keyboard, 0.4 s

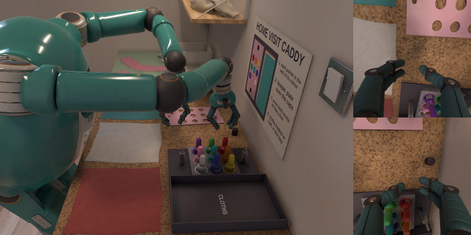R 188 551 866, 16 98 8, 98 -17 13, 29, tips 0 -24 146, 12 23 147, -12 23 147. L 6 563 902, 0 100 0, 99 0 14, 30, tips 0 24 145, 12 -23 147, -12 -23 147. Base. Camera 1411, 1 52 85, 100 -3 0

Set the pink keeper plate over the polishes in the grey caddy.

B 0 33 -0.1
